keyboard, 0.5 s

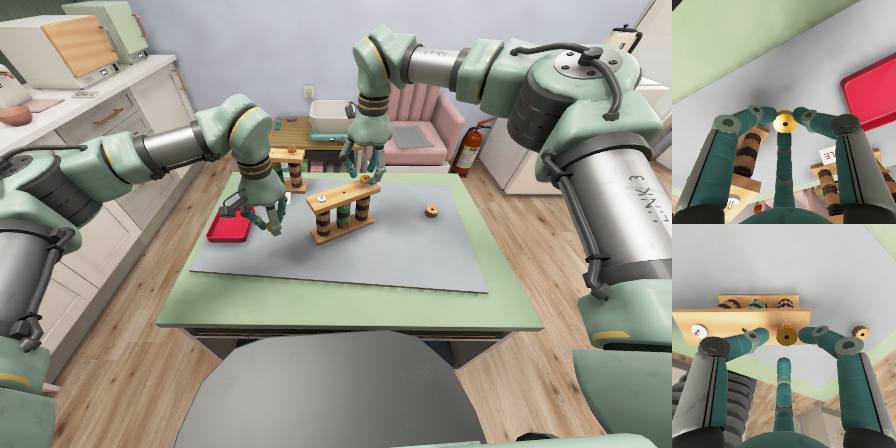R 74 348 502, 0 100 0, 100 0 -4, 40, tips 0 -28 147, 24 14 147, -24 14 147. L -150 418 392, 1 100 0, -100 1 0, 23, tips 0 20 146, 17 -8 146, -17 -9 146. Base. Camera 534, 0 73 69, 100 0 0

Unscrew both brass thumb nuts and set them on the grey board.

R> a1 w7 e20 x1 L> f70 e13 x15
